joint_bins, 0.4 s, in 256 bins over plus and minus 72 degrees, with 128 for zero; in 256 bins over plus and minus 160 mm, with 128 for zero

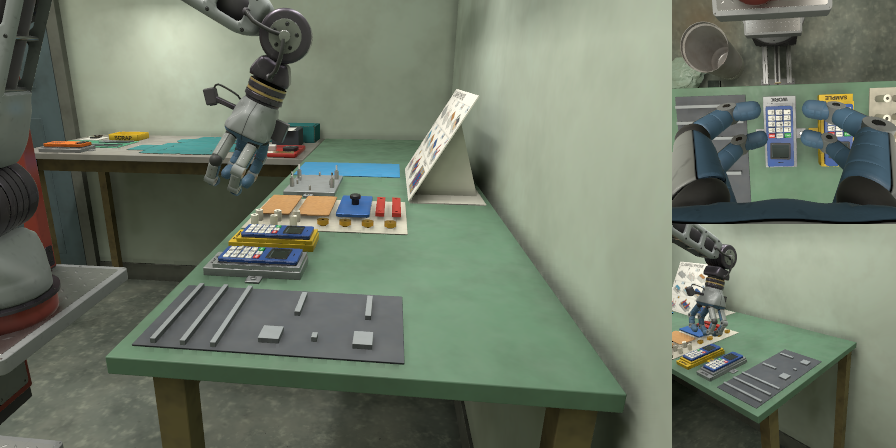R joints -9 15 105 3 84 -81, 702 77 959, -41 -1 -91, 1 100 -2, 40, tips 19 -30 130, 18 26 131, -18 26 131, -18 -27 131. Torso joints 263. Base. Camera 964 -663 1141, -11 95 -31, 99 12 0

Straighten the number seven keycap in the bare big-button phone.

128 134 140 130 111 126 52 128 132 128 128 123 128 128 123 128 128 133 128 128 128 128 128
